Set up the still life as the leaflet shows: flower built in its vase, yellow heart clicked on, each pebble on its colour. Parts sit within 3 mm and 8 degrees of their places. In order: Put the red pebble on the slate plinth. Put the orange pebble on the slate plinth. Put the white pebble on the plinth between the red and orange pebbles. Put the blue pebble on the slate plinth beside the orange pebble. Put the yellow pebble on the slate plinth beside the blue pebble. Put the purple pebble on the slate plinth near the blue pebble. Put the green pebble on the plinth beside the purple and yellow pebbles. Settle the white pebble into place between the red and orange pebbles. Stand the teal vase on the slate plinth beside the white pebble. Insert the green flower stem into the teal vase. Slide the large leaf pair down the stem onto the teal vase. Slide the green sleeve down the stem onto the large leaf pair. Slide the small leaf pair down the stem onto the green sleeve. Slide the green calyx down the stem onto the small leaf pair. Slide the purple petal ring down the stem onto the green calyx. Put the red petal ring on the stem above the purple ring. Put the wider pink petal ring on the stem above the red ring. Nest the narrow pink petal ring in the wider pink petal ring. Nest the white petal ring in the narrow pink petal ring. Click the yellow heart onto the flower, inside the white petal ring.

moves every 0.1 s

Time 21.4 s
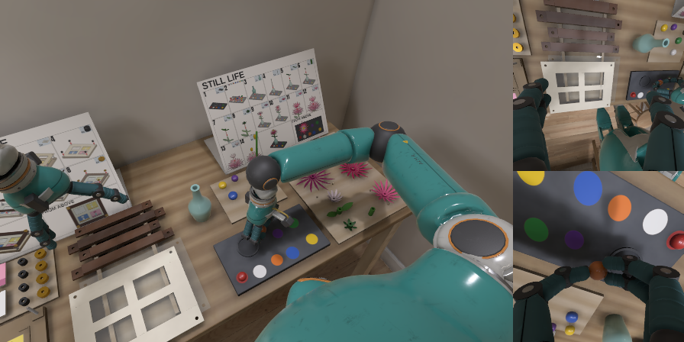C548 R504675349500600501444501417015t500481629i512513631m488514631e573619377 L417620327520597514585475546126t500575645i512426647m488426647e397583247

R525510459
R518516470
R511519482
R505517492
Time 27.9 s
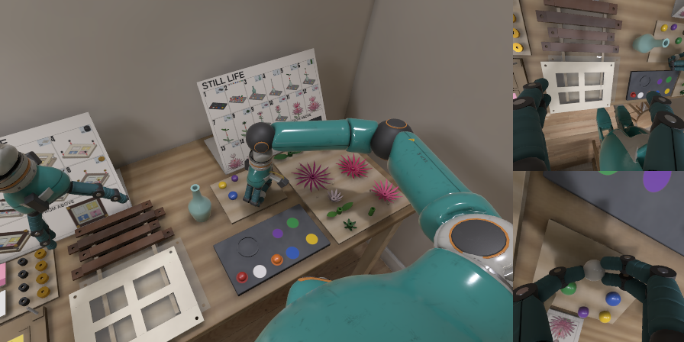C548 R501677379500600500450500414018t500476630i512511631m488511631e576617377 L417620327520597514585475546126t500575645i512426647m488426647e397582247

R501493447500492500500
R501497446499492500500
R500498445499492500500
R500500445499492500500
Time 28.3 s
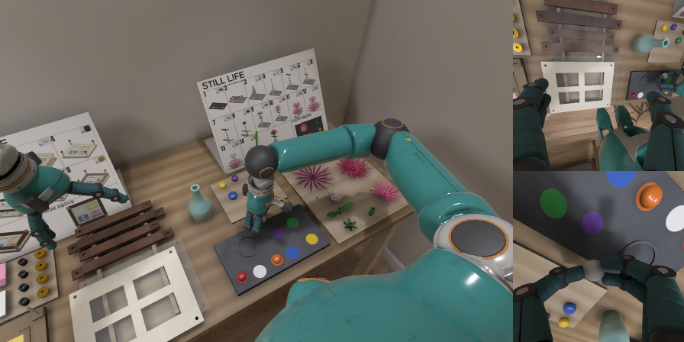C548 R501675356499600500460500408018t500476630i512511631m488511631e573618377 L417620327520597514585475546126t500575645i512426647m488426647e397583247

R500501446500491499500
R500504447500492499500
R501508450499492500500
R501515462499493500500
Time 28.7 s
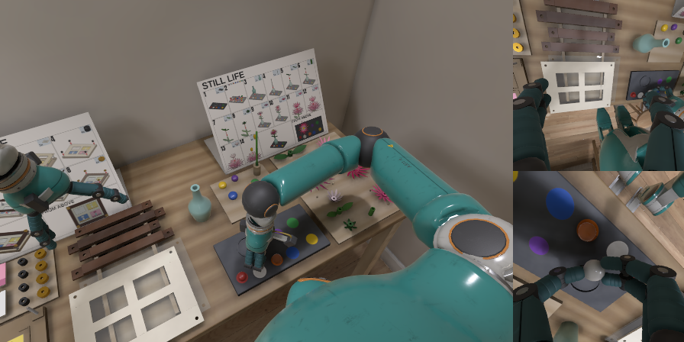C548 R501676333500600500472500404018t500476630i512511631m488511631e563622375 L417620327520597514585476546126t500575645i512426647m488426647e397583247

R500520476500495500500
R500518489
R500512497
R500506500
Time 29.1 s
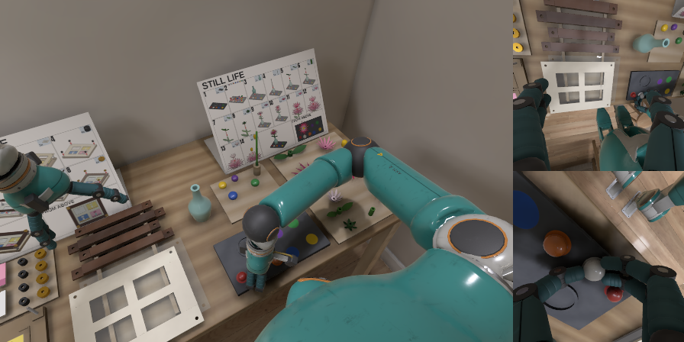C548 R501683327500600501476501403018t500476630i512511631m488511631e560627373 L417620327520597514585476546126t500575645i512426647m488426647e397583247

hold
hold
R499501501
R498499501
hold
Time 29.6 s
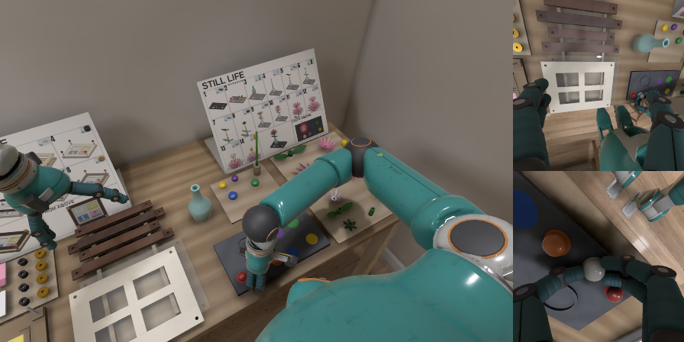C548 R501683327500600501476500403018t500476630i512510631m488510631e559627373 L417620327520597514585476546126t500575645i512426647m488426647e397583247

hold
hold
Rt500505498i500495498m500495498
Rt500502499i500498499m500498499
R500501500t500499500i500501500m500501500
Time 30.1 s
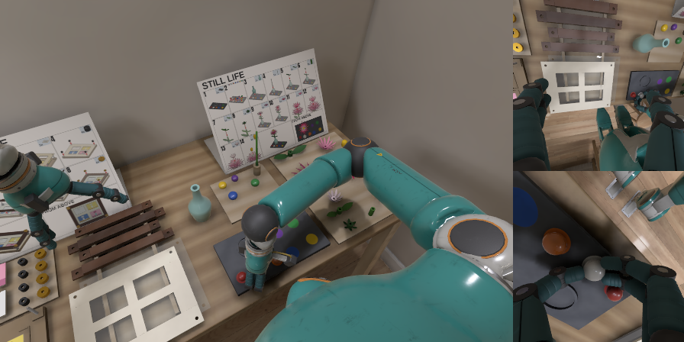C548 R500683327500600500476500403018t500475630i512511631m488511631e559627373 L417620327520597514585475546126t500575645i512426647m488426647e397583247

Rt500498500i500502500m500502500
Rt500497500i500504500m500504500
Rt500496500i500505500m500505500
Rt500496500
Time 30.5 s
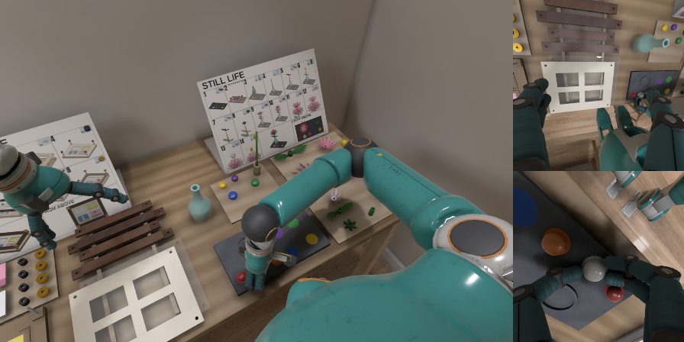C548 R500683327500600500476500403026t500472630i512515631m488515631e559627373 L417620327520597514585475546126t500575645i512426647m488426647e397583247

Rt500499500i500505500m500505500
Rt500497500i500505499m500505499
Rt500506500
hold
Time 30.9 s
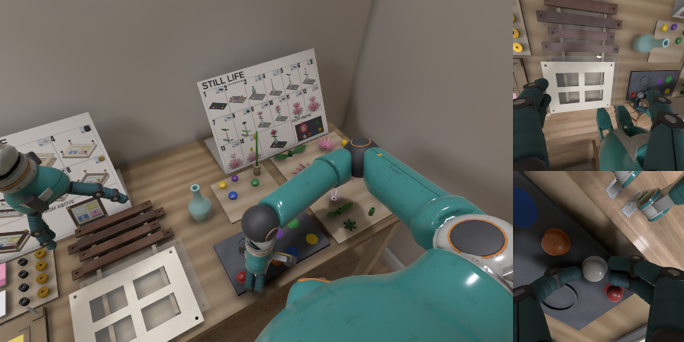C548 R500683327500600500476500403030t500472630i512520630m488520631e559627373 L417620327520597514585475546126t500575645i512426647m488426647e397583247

Ri500501500
Rt500505500
hold
hold
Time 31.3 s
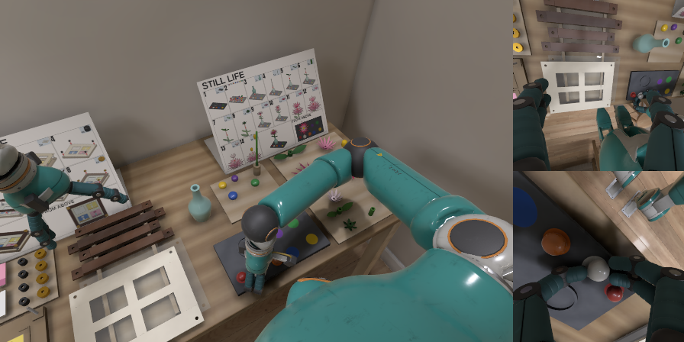C548 R500683327500600500476500403025t500478630i512520630m488520630e559627373 L417620327520597514585475546126t500575645i512426647m488426647e397583247

hold
hold
R500491500t500491500i500509500m500509500
R499482503t500489500i500511500m500511500
R494479515500501500500m500509500
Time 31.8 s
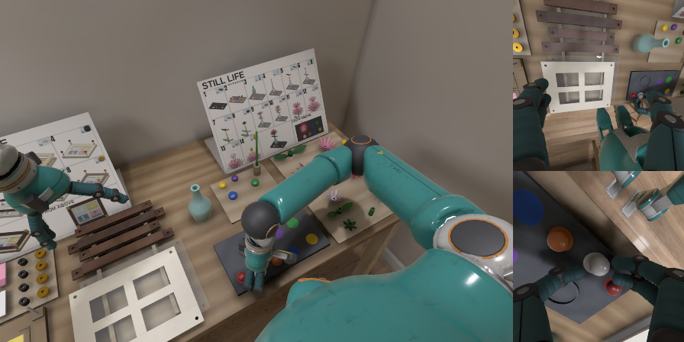C548 R500680328500600501476501403037t500472630i512526631m488526631e559625373 L417620327520597514585475546126t500575645i512426647m488426647e397583247

R490481529
R486487540500501500500
R484493545500502500500
R484499547500502500500
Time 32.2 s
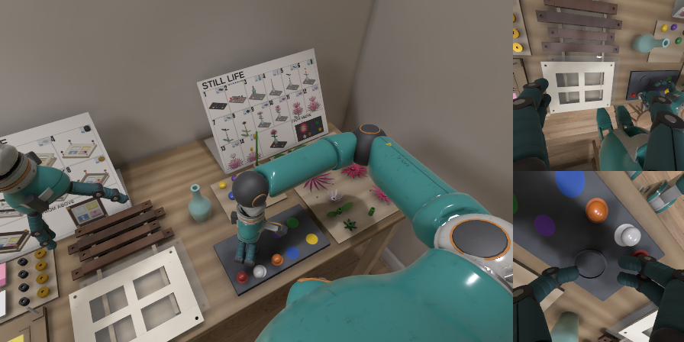C548 R495674343500600500474500403046t500468630i512531630m488531631e562619375 L417620327520597514585476546126t500575645i512426647m488426647e397583247

R483501547500502500500
R484502547500502500500
R484502547
R484502547501502500500
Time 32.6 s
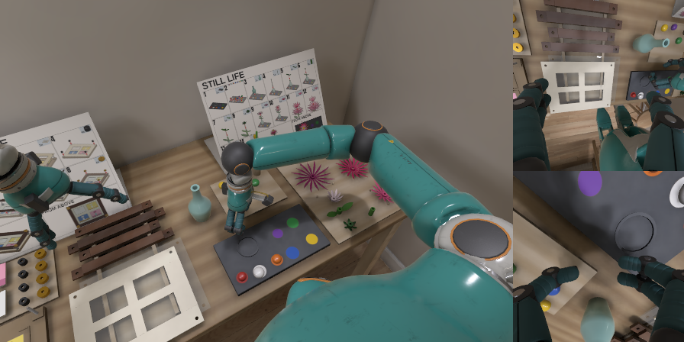C548 R488674364500600499472499404046t500468630i512531630m488531631e562617376 L417620327520597514585476546126t500575645i512426647m488426647e397583247

R484503546501502500500e489493498
R484505544501502501500
R486507540501502501500
R490509529
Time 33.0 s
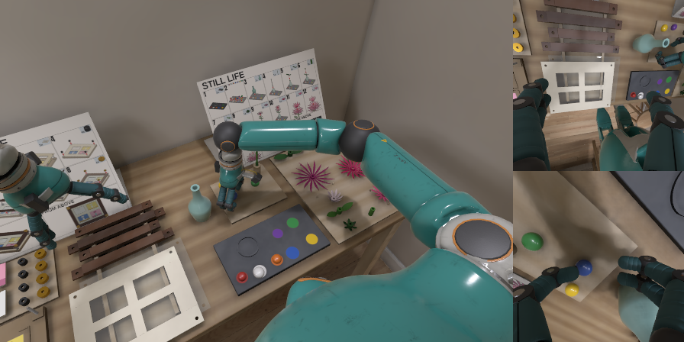C548 R482677382500600499469499405046t500468630i512531630m488531631e556616374 L417620327520597514585476546126t500575645i512426647m488426647e397583247

R494509518501501500500
R497506508
hold
R500500500
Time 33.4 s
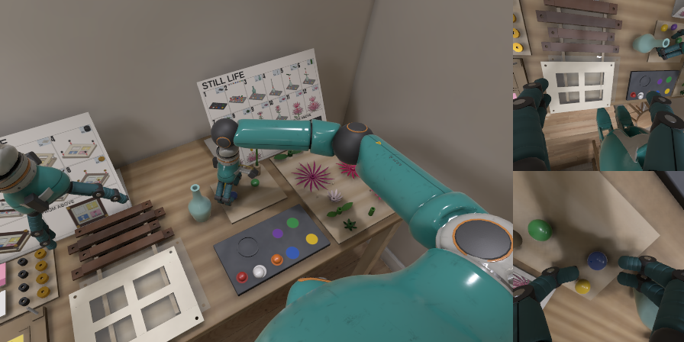C548 R480679387500600500468500405046t500468630i512531630m488531631e553617373 L417620327520597514585476546126t500575645i512426647m488426647e397583247

hold
R500501500t500503500i500496500m500496500
R501506500t500504500i500495500m500495500
R501512500t500505500i500495500m500495500
R501514499t500505500i500495500m500495500
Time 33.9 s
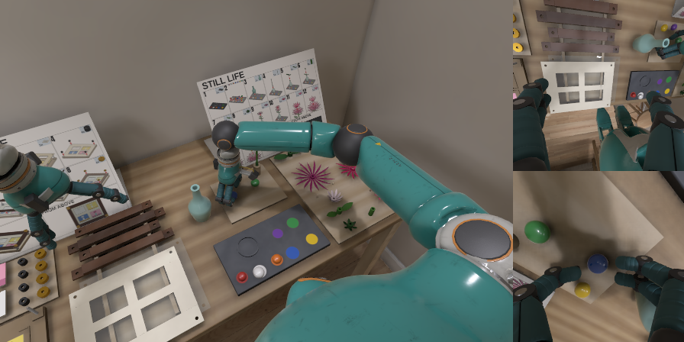C548 R480682387500600500468500405039t500471630i512527630m488527631e553618373 L417620327520597514585475546126t500575645i512426647m488426647e397583247

R500513499t500504500i500495500m500495500
R500508500t500503500i500495500m500495500
Rt500503500i500495500m500495500
Rt500503500i500495500m500495500
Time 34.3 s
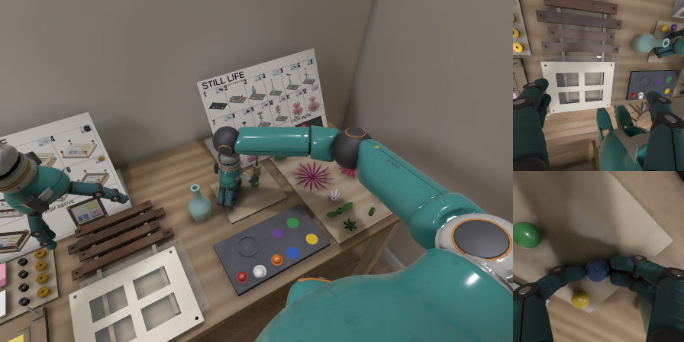C548 R480685387500600500468500405029t500475630i512521630m488521631e553620373 L417620327520597514585475546126t500575645i512426647m488426647e397583247

Rt500503500i500495500m500495500
Rt500504499i500495500m500495500
Rt500504499i500495500m500495500
Rt500500499i500500501m500499500
Rt500501499i500499499m500499499
Rt500504498i500498498m500497498
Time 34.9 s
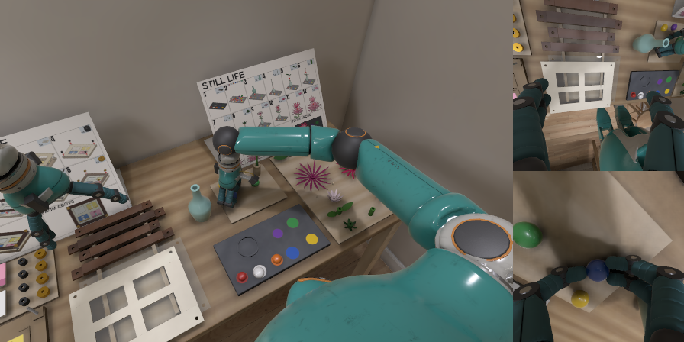C548 R480685387500600500468500405022t500477630i512517631m488517631e553620373 L417620327520597514585475546126t500575645i512426647m488426647e397583247

Rt500505498i500496498m500496498
Rm500496498
Rt500506498i500495498m500495498
R500498500
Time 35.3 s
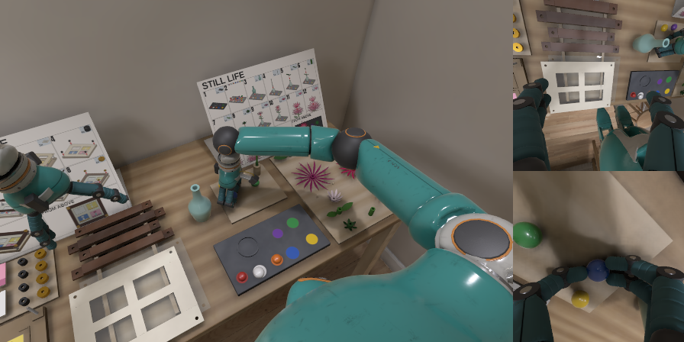C548 R480685387500600500468500405020t500479629i512516630m488516630e553620373 L417620327520597514585475546126t500575645i512426647m488426647e397583247

R501490499t500505498
R504482495500498500500
R515479484500497500500
R526481471500496500500
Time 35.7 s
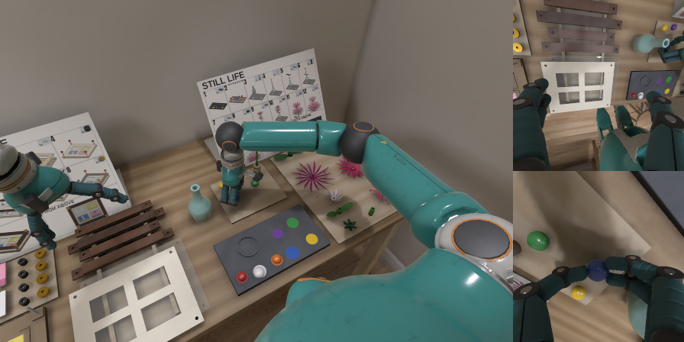C548 R485678382500600500471500404020t500479629i512516630m488516630e557617375 L417620327520597514585475546126t500575645i512426647m488426647e397583247

R534487464499495500500e535494510
R537493461499494500500e535496507
R538498459499494499500e533499505
R538498459499494499500
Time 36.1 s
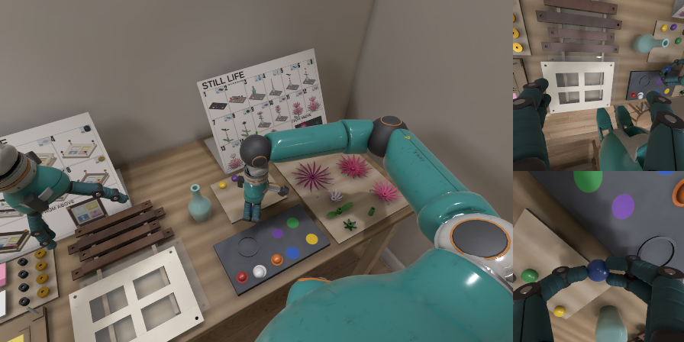C548 R500675365500600500479500402020t500479629i512516630m488516630e572616378 L417620327520597514585475546126t500575645i512426647m488426647e397583247

R538500459499494499500
R537500459499494500500
R537504460499494500500
R535509462499495500500
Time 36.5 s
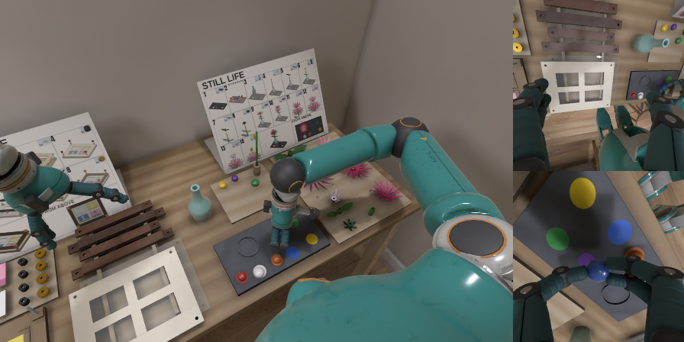C548 R516676348499600500488500401020t500479629i512516630m488516630e584617378 L417620327520597515585475546126t500575645i512426647m488426647e397583247

R526516471499495499500
R516520482500496499500
R507518491
R503513497
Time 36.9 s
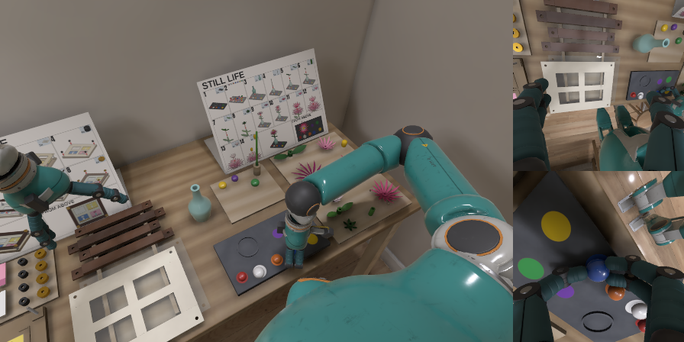C548 R522683341500600500492500400020t500479629i512516630m488516630e588622376 L417620327520597514585475546126t500575645i512426647m488426647e397583247

R500506500
R500502500
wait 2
R500500500t500503499i500498499m500497499
R500499500t500500501i500499500m500499500
Rt500498500i500502500m500502500
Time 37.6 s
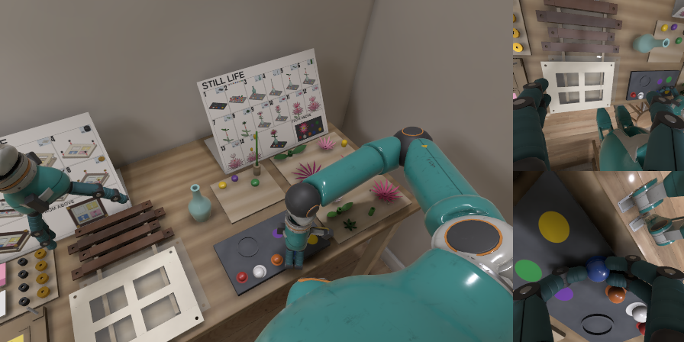C548 R522683341500600500492500400021t500478629i512516630m488516630e588622376 L417620327520597514585476546126t500575645i512426647m488426647e397583247

Rt500497500i500503500m500503500
Rt500496499i500504500m500504500
Rt500496500i500504500m500504500
Rt500499500i500505500m500505500
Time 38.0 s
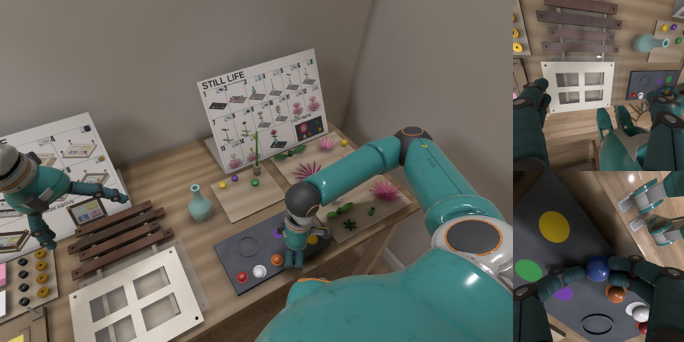C548 R522683341500600500492500400028t500474629i512520630m488520631e588622376 L417620327520597514585475546126t500575645i512426647m488426647e397583247

hold
R500499500t500499500i500504500m500504500
R500491500t500495500i500507500m500507500
R498483503500498500500
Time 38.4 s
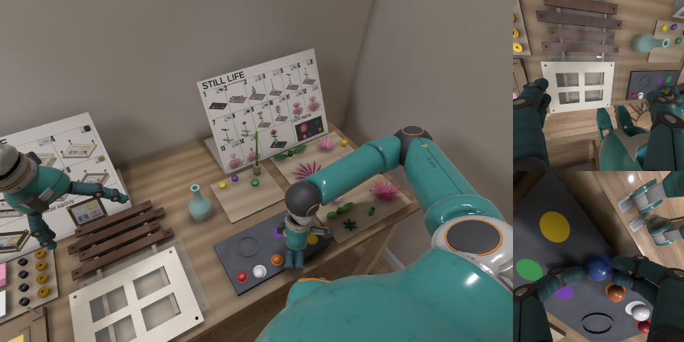C548 R522682341500600500492500400035t500473629i512525630m488525631e588621376 L417620327520597514585475546126t500575645i512426647m488426647e397583247

R488479513500496500500
R478480523500494500500
R471486531500493500500
R467494535500492500500
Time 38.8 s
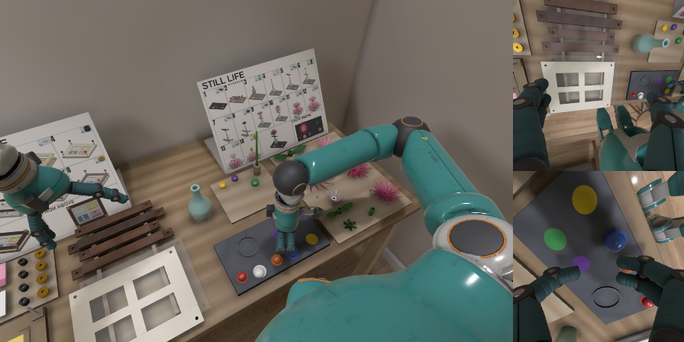C548 R514674350500600500500500400043t500469629i512529630m488529631e583616378 L417620327520597514585476546126t500575645i512426647m488426647e397583247

R466499537500492500500
R466501538500492501500
R466502537501491501500
R466501537501491500500
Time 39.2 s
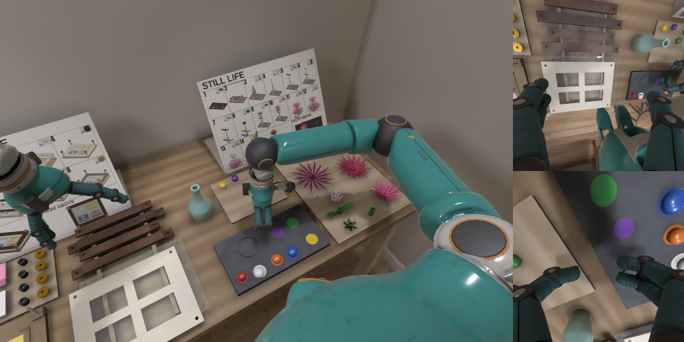C548 R500674366500600499513499401043t500469629i512529630m488529631e573615378 L417620327520597514585476546126t500575645i512426647m488426647e397583247

R466501537501492500500
R466502537501492501500e468495495
R466503537501492501500
R466503538501492500500
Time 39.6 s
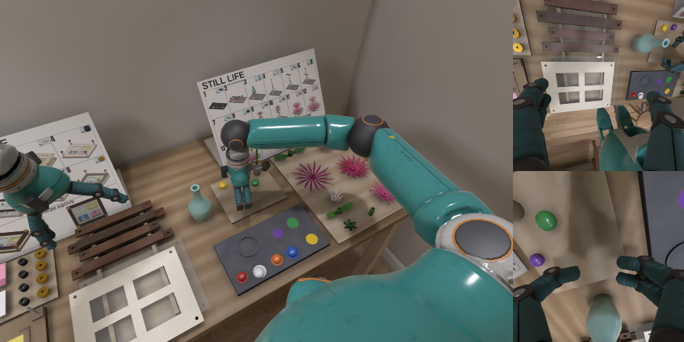C548 R485675382500600499525499403043t500469629i512529630m488529631e559614376 L417620327520597515585476546126t500575645i512426647m488426647e397582247

R468505536501492500500
R471506532501493501500
R478509523501495501500
R487510515502496500500
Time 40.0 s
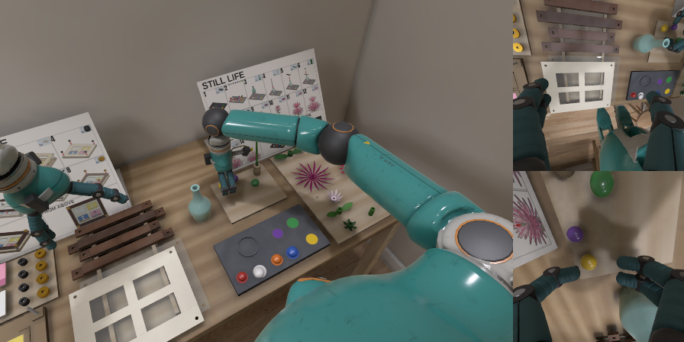C548 R473677395500600498535499406043t500469629i512529630m488529631e543614370 L417620327520597514585476546126t500575645i512426647m488426647e397583247

R494507507
hold
R500500500
hold
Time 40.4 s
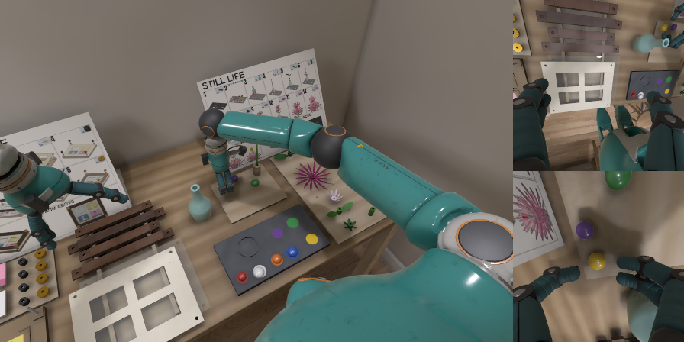C548 R472679397500600500536500407043t500469629i512529630m488529631e540614368 L417620327520597514585476546126t500575645i512426647m488426647e397583247

R500501500t500506500i500496500m500496500
R500506500t500507500i500495500m500495500
R500512501m500495500
R501514501i500495500m500495500
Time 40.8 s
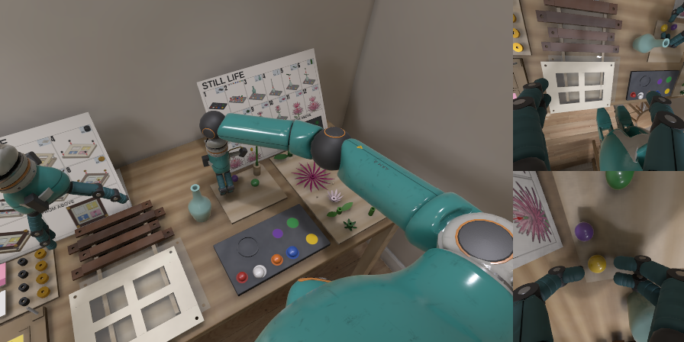C548 R472682397500600500536500407033t500475629i512525630m488525631e540616368 L417620327520597514585475546126t500575645i512426647m488426647e397583247

R500512501i500495500m500495500
R500507500t500501500i500495500m500495500
Rt500502500i500495500m500495500
Rt500503500i500495500m500495500
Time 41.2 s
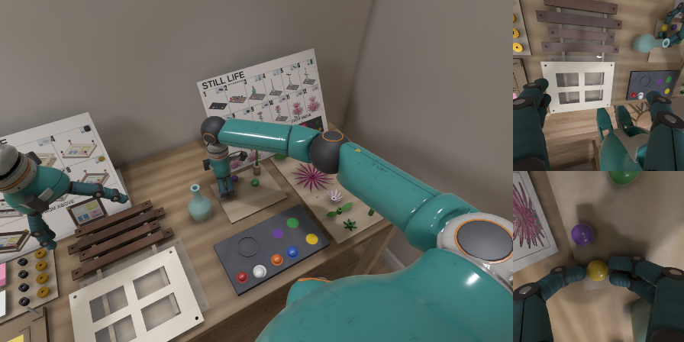C548 R472685397500600500536500407026t500477629i512520630m488520631e539617367 L417620327520597514585475546126t500575645i512426647m488426647e397583247

Rt500504500i500495500m500495500
Rt500504500i500495500m500495500
Rt500504500i500495500m500495500
Rt500499500i500498500m500500499
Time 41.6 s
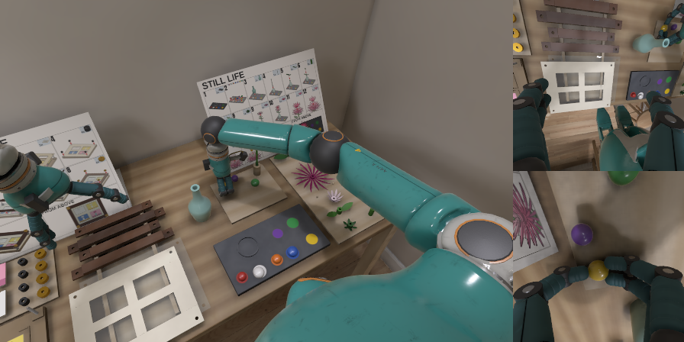C548 R472685397500600500536500407018t500480630i512515631m488515631e540617367 L417620327520597515585475546126t500575645i512426647m488426647e397583247

Rt500501499i500499499m500499499
Rt500503497i500498498m500497498
Rt500504497
Rt500503498
Rt500504499i500497499m500496499
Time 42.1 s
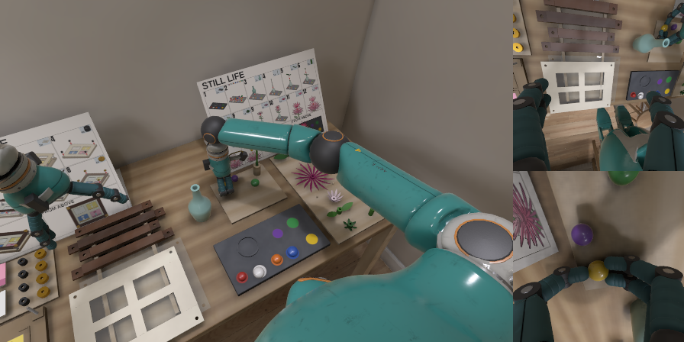C548 R472685397500600500536500407018t500481628i512515630m488515630e540617367 L417620327520597514585475546126t500575645i512426647m488426647e397583247

R500499500
R501491499i500496499
R504483497m500496498
R516479490m500495498
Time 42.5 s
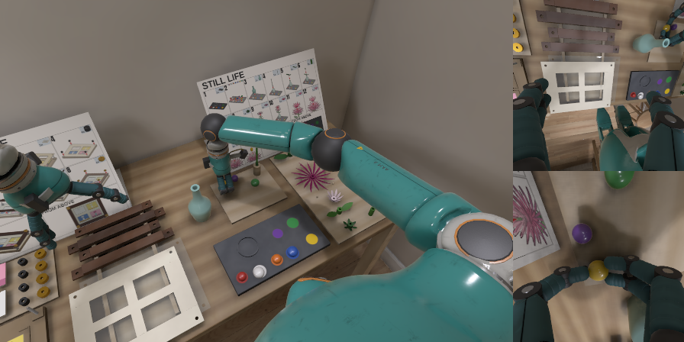C548 R472681397500600500536500407017t500481629i512514631m488515631e541616368 L417620327520597514585475546126t500575645i512426647m488426647e397583247

R529481480499500500500t500504499i500496498e542491521
R538487474
R542493471499500500500t500505498i500495498
R543497470
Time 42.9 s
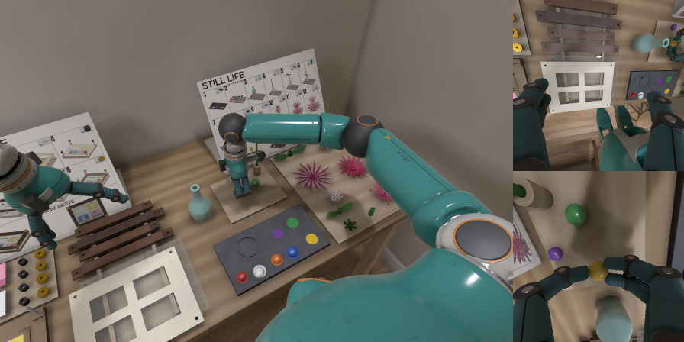C548 R487675386500600500536501407017t500481630i512514631m488514631e561614376 L417620327520597514585475546126t500575645i512426647m488426647e397583247

R543499470t500506498m500494498
R543499469i500495497
R543499469
R543499470e540495500
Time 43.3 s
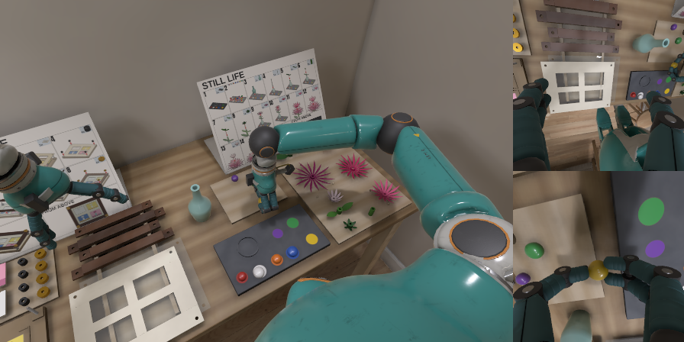C548 R505674373500600501536501407016t500481630i512514631m488514631e580614378 L417620327520597515585475546126t500575645i512426647m488426647e397583247

R543500470e539493498
R543500470
R543502470
R541506471
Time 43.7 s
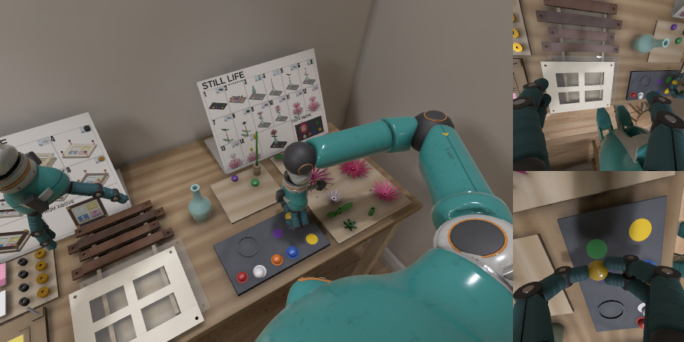C548 R524674360500600501536501407016t500481630i512514631m488514631e597611376 L417620327520597514585475546126t500575645i512426647m488426647e397582247

R538510473
R527516481499500500500
R516519489
R507517495
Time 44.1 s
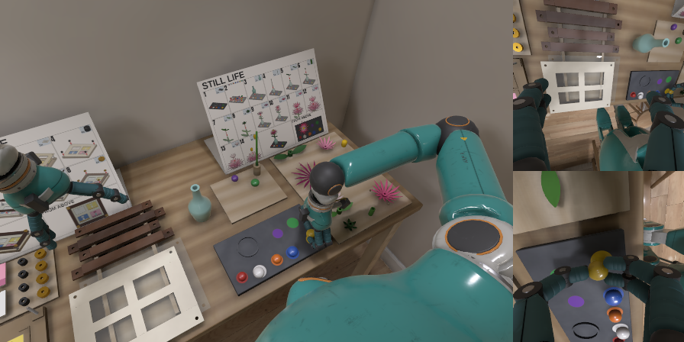C548 R536681351499600500536500407016t500481630i512514631m488514631e607613373 L417620327520597515585475546126t500575645i512426647m488426647e397582247

R502512499
hold
R499502500
hold
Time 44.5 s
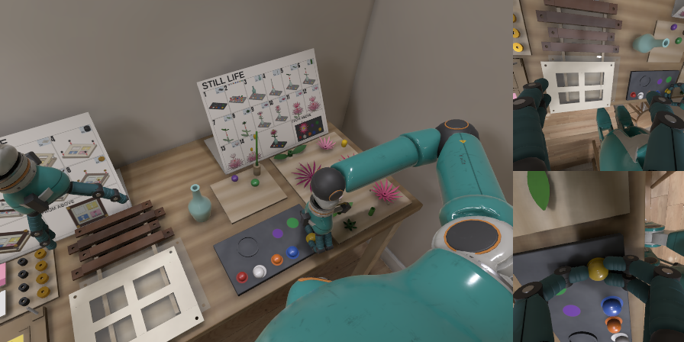C548 R536683351499600500536500407016t500481629i512514631m488514631e607614373 L417620327520597515585475546126t500575645i512426647m488426647e397582247

hold
R499500499t500504499i500496498m500496498
R499499499t500501499i500499499m500499499
Rt500499500i500501500m500501500
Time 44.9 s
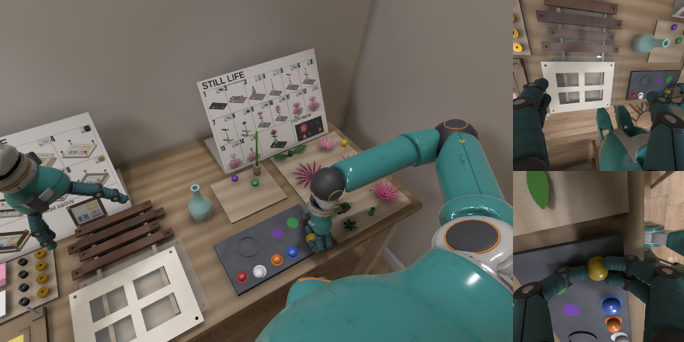C548 R536683351500600500536500407017t500480630i512514631m488514631e607614373 L417620327520597514585476546126t500575645i512426647m488426647e397582247

Rt500498500i500502500m500502500
Rt500497500i500503500m500503500
Rt500496500i500505500m500504500
R500500500t500496500i500506500m500506500
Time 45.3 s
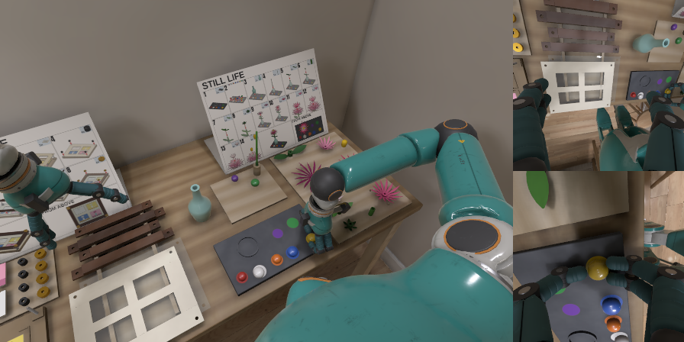C548 R536683351500600500536500407024t500477630i512518631m488518631e607614373 L417620327520597514585475546126t500575645i512426647m488426647e397582247

Rt500499500
Rt500501500
R500498500t500499500i500503500m500503500
R499491500500501500500t500495500i500506500m500506500
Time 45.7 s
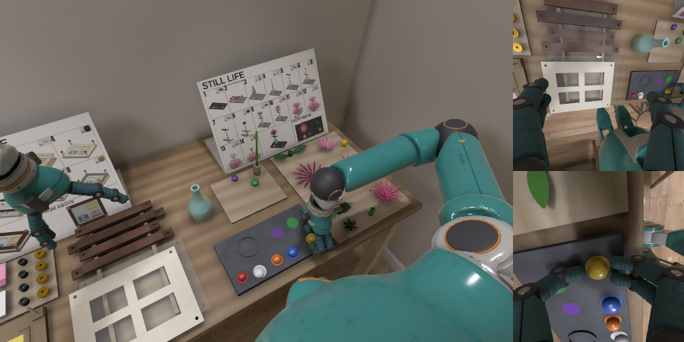C548 R536682351500600500536500407029t500476630i512522631m488522631e607614373 L417620327520597514585475546126t500575645i512426647m488426647e397582247

R497483502500504500500
R484479507500509500500
R471480513500514500500m500502499
R461487517500517499500
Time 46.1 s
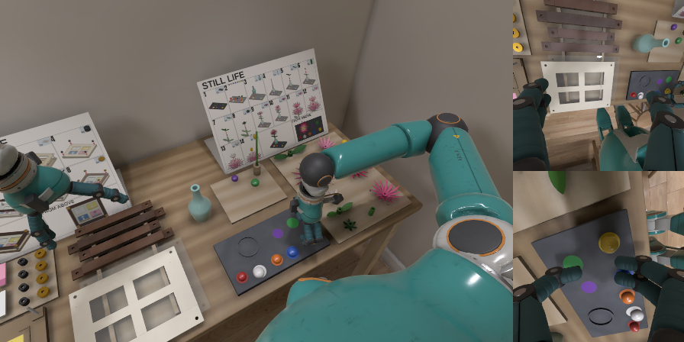C548 R528674355500600500521500402039t500471629i512527631m488527631e601612375 L417620327520597514585476546126t500575645i512426647m488426647e397582247

R456494518500518499500
R455499519500518500500
R456501519500518501500e461503504
R456501520500518500500
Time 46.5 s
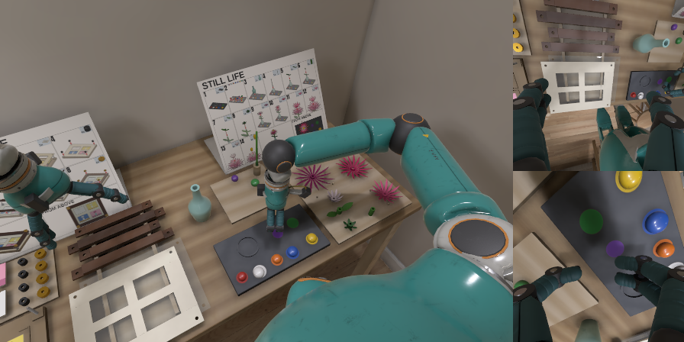C548 R508674363500600499494499400039t500471630i512527631m488527630e584614378 L417620327520597514585476546126t500575645i512426647m488426647e397583247

R456501521500517500500
R458501524501517501500
R460502527501518501500
R464502532501518500500
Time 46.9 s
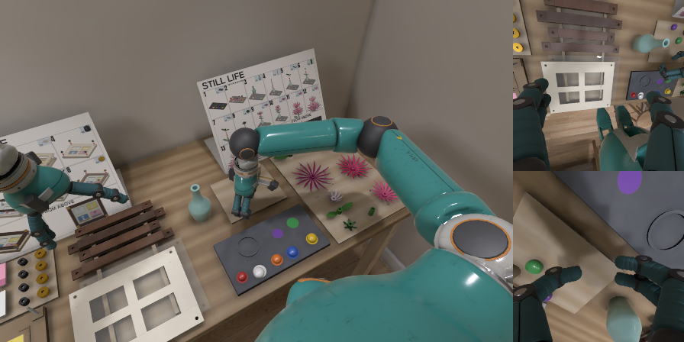C548 R490674374500600499468499405039t500471630i512527631m488527630e567615377 L417620327520597514585476546126t500575645i512426647m488426647e397583247

R469502537501518500500
R478502542501518501500
R486502546501518501500
R492503547501517500500
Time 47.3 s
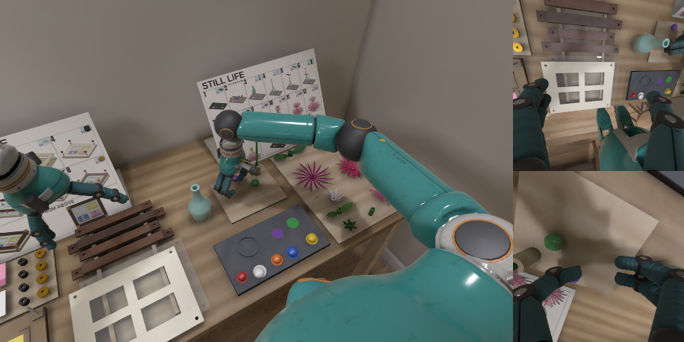C548 R482675393500600500444500417039t500471630i512527631m488527630e555615374 L417620327520597514585476546126t500575645i512426647m488426647e397583247

R495505543501516500500
R497509532501513500500
R499511520501509500500
R500507510
